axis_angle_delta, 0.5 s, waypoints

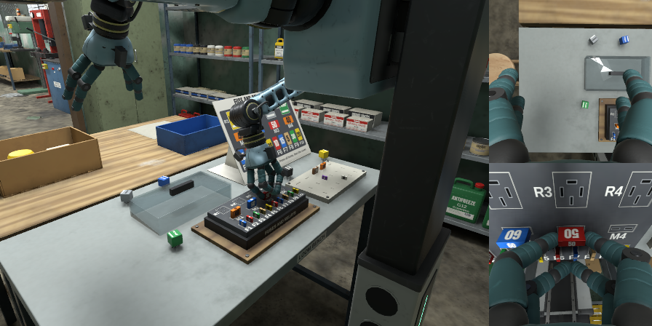R 246 -28 83, -37 -5 -93, 2 -100 4, 24, tips 19 -19 130, 19 22 131, -19 6 126, -19 -6 126. L 436 295 367, 45 0 -89, 0 -100 0, 112, tips 19 66 131, 19 -66 131, -19 -66 131, -19 66 131. Base. Camera -220 600 491, 62 -69 -38, -74 -67 0

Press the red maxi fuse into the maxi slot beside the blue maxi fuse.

right position: 0.0 -0.3 1.6; rotation: -0.11 0.99 0.02 0.4; gripper: 3.7; thumb: 0.0 -0.7 0.1; index: 0.0 0.5 0.0; middle: 0.0 1.7 0.4; ring: 0.0 -1.8 0.4
left position: 0.0 0.0 0.0
base: 0.0 0.0 0.0
